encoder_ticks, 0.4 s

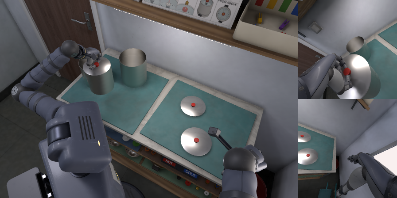R joints -12 138 33 114 110 -56 50, 488 -234 435, 0 0 -100, 100 0 0, 96, tips 15 -12 123, 21 106 124, 4 106 125, -13 107 122, -28 104 102. L joints 111 121 -76 129 77 -91 38, 287 540 335, 3 1 -100, -82 -57 -3, 9, tips 16 -30 107, 18 -62 109, 6 -45 63, -10 -43 56, -22 -42 51. Torso joints 731. Base. Camera 109 -280 1113, 31 51 -80, 86 -52 1
1913,3613,2424,3345,3300,1406,2621,96,15,-12,123,21,106,124,4,106,125,-13,107,122,-28,104,102,3306,3425,1189,3517,2922,1008,2477,9,16,-30,107,18,-62,109,6,-45,63,-10,-43,56,-22,-42,51,731,0,0,2048

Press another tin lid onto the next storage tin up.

1916,3610,2423,3346,3300,1405,2619,96,15,-12,123,21,106,124,4,106,125,-13,107,122,-28,104,102,3283,3322,1291,3323,2878,916,2443,0,19,-53,93,23,-40,94,6,-45,63,-10,-42,56,-22,-42,51,730,0,0,2048
